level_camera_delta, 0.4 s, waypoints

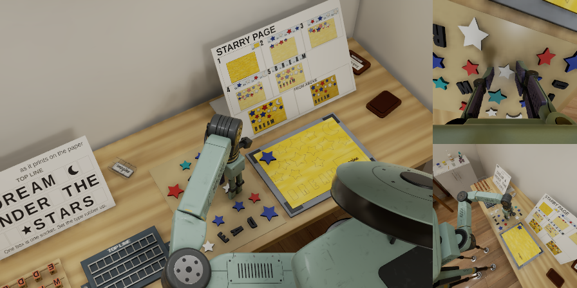R -26 1274 806, 0 100 0, 70 0 -72, 42. Base. Camera 2147, -4 80 60, 100 5 0

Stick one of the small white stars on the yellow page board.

R500500500500500500475
